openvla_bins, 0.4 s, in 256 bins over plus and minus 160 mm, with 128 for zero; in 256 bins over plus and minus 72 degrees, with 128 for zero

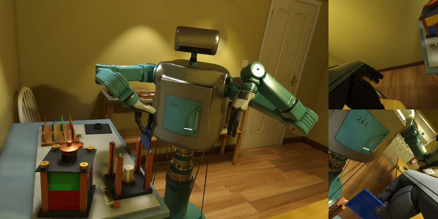R -71 84 920, 1 95 30, 93 -12 35, 0, tips 14 39 123, 23 51 125, 6 52 125. L 254 65 858, -11 95 29, 42 -22 88, 96, tips 15 12 123, 21 -106 124, 4 -106 125. Base. Camera 1384, 11 -95 -29

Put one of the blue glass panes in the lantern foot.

127 134 130 128 128 128 0 128 128 128 128 128 128 128 128 128 128 128 128 128 128 128 255 128 128 128 128 128 128 128 128 128 128 128 128
